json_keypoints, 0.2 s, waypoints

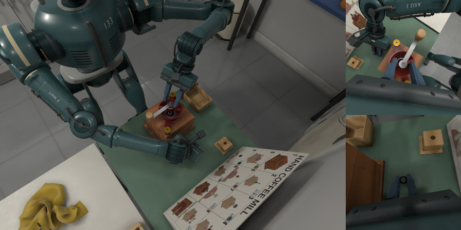R 542 149 18, -13 58 -80, 98 22 0, 19. L 411 119 212, 17 -41 -90, -93 -37 -1, 34. Base. Camera 731 -138 849, -37 31 -87, 58 81 4
{"right": {"points": [557.6, 78.8, 114.5, 523.3, 144.7, 18.3, 561.0, 153.1, 18.3]}, "left": {"points": [391.1, 167.5, 319.6, 386.0, 108.7, 211.7, 436.2, 128.5, 212.0]}, "base": [0.0, 0.0, 0.000]}

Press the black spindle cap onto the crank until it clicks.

{"right": {"points": [557.4, 79.4, 136.0, 532.2, 146.8, 39.3, 552.1, 151.0, 39.3]}, "left": {"points": [387.1, 180.3, 336.9, 392.8, 120.4, 229.7, 438.9, 148.6, 229.9]}, "base": [-0.2, 0.1, 0.000]}
